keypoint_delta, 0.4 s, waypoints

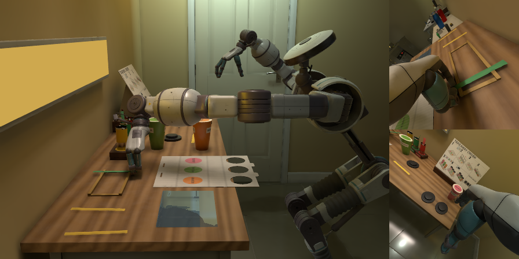R 213 248 2285, 0 100 0, -98 0 -18, 119, tips 21 -14 152, 30 130 154, 6 130 155. L -225 501 1313, 0 100 0, -7 0 100, 0, tips 24 -43 133, 27 -69 135, 9 -54 88. Base. Camera 1359, 0 25 97, 100 1 0

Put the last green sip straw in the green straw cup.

R500500500t500500500i500500500m500500500 L500492500t501497499i500503499m500500494 B500500500
